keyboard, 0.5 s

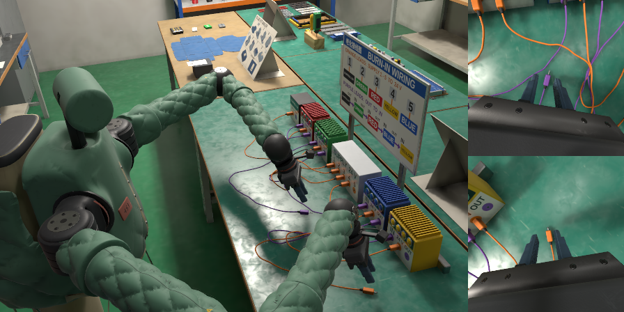R 305 951 894, 40 91 -12, -29 0 -96, 31. L 172 949 1262, 42 91 -7, -17 1 -99, 31. Camera 1024, -4 52 85, 100 7 0

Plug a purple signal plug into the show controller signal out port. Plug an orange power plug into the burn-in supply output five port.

R> a1 f2 s5 L> a1 f3 s6 e1
